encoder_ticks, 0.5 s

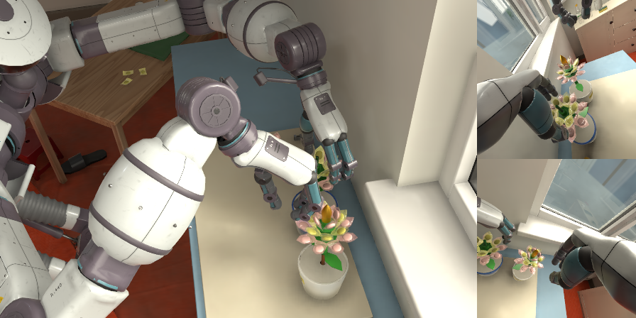R joints 129 58 -57 102 -113 103 -132, 766 -373 362, -1 0 -100, 97 -26 0, 19, tips 21 39 153, 30 77 155, 5 78 155. L joints 132 16 -78 76 92 -64 1, 852 -166 244, 2 -5 -100, -50 86 -5, 85, tips 21 -5 153, 30 -110 155, 6 -110 154. Torso joints 270. Camera 745 -969 1100, -6 69 -72, 100 2 -7
3520,2711,1401,3204,764,3216,548,19,21,39,153,30,77,155,5,78,155,3552,2232,1158,2913,3095,1318,2059,85,21,-5,153,30,-110,155,6,-110,154,270

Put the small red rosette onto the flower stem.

3517,2710,1399,3205,762,3215,550,19,22,39,153,30,77,155,5,78,155,3582,2274,1198,2932,3147,1256,2012,66,21,-15,153,30,-100,155,6,-99,155,273
